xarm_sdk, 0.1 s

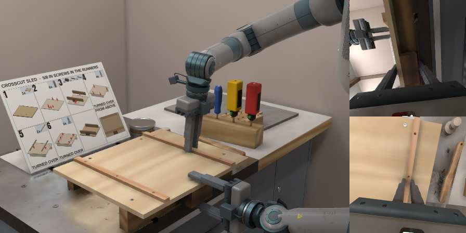R 502 -215 87, 9 -5 -99, -51 -86 0, 17. L 464 -29 43, 85 -53 0, 0 0 -100, 70. Base. Camera 310 1064 624, 18 -93 -32, -98 -19 1
right.set_servo_cartesian([502.2, -214.8, 86.6, -179.7, -5.9, -30.7])
right.set_gripper_position(116)
left.set_servo_cartesian([464.1, -28.6, 43.1, -90.1, 0.1, -121.7])
left.set_gripper_position(462)
base.move(0.0, 0.0, 0.0)

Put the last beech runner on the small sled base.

right.set_servo_cartesian([502.0, -214.2, 86.6, -179.7, -5.8, -30.7])
right.set_gripper_position(229)
left.set_servo_cartesian([464.2, -28.6, 43.1, -90.1, 0.0, -121.7])
